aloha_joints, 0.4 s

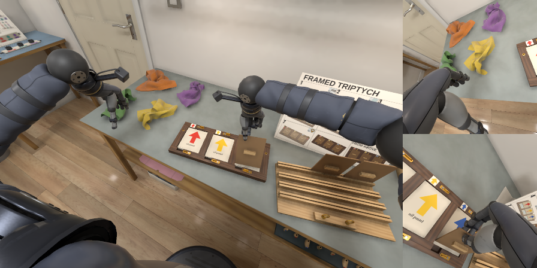R joints 90 7 -99 76 73 -84 68, 563 10 136, -34 -17 -92, 94 -3 -34, 0, tips 16 39 124, 25 53 125, 7 54 125, -10 43 56, -22 42 51. L joints 1 74 16 123 63 -95 48, 423 436 226, -14 -6 -99, -90 -40 16, 96, tips 15 12 123, 21 -106 124, 4 -106 125, -13 -107 122, -28 -104 102. Torso joints 663. Base. Camera 124 27 612, 62 23 -75, 35 -94 0
[0.020, 1.292, 0.273, 2.140, 1.092, -1.652, 0.836, 1.00, 0.015, 0.012, 0.123, 0.021, -0.106, 0.124, 0.004, -0.106, 0.125, -0.013, -0.107, 0.122, -0.028, -0.104, 0.102, 1.571, 0.121, -1.729, 1.319, 1.273, -1.467, 1.186, 0.00, 0.016, 0.039, 0.124, 0.025, 0.053, 0.125, 0.007, 0.054, 0.125, -0.010, 0.043, 0.056, -0.022, 0.042, 0.051, 0.663, 0.000, 0.000, 0.000]

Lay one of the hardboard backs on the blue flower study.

[0.021, 1.292, 0.273, 2.141, 1.092, -1.652, 0.837, 1.00, 0.015, 0.012, 0.123, 0.021, -0.106, 0.124, 0.004, -0.106, 0.125, -0.013, -0.107, 0.122, -0.028, -0.104, 0.102, 1.552, 0.198, -1.698, 1.392, 1.274, -1.425, 1.237, 0.00, 0.017, 0.053, 0.119, 0.023, 0.046, 0.122, 0.006, 0.047, 0.122, -0.011, 0.044, 0.055, -0.021, 0.041, 0.051, 0.663, 0.000, 0.000, 0.000]
